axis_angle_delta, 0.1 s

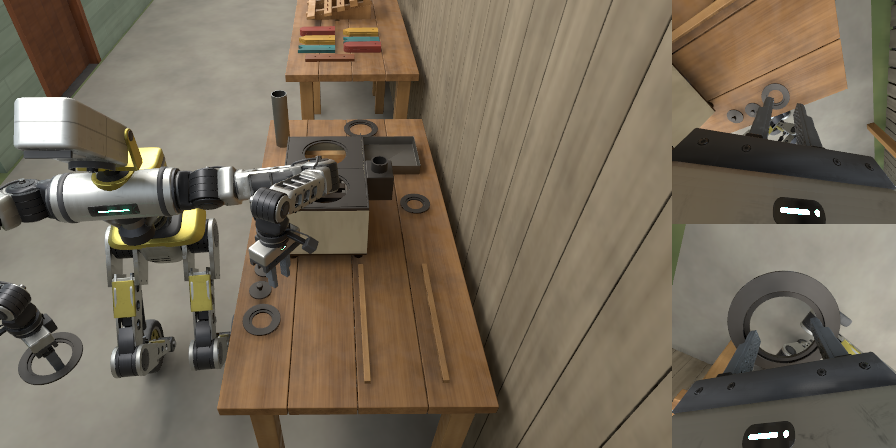R 357 -165 64, 0 0 -100, -71 -71 0, 71. L 331 398 256, 1 0 -100, 74 -68 1, 30. Base. Camera 1044 458 1065, -73 7 -68, 10 99 -1

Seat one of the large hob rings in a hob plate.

right position: 0.0 0.0 0.1; gripper: 7.4
base: -0.2 0.0 -0.1
